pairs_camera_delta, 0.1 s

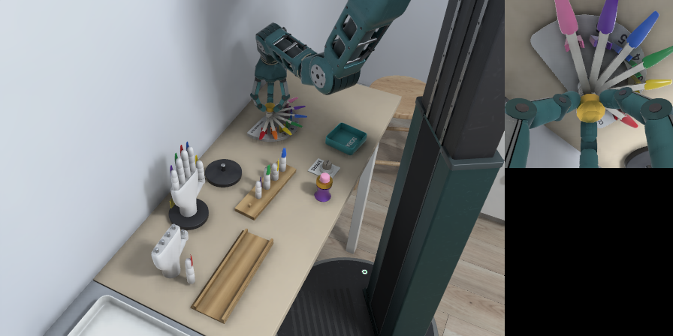R 52 -185 1540, 0 81 58, -6 58 -81, 24, tips 0 -19 152, 19 11 153, -18 10 153. Base. Camera 997, 0 -72 -69

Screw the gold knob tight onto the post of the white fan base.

position x=+0 y=+1 z=-1 rotation rx=+0.0 ry=+15.6 rz=+14.9 grip=-15 thumb thumb_x=+0 thumb_y=+6 thumb_z=-3 index index_x=-10 index_y=-6 index_z=-4 middle middle_x=+9 middle_y=-6 middle_z=-5 | base forward=+0 left=+0 turn_left=+0.0
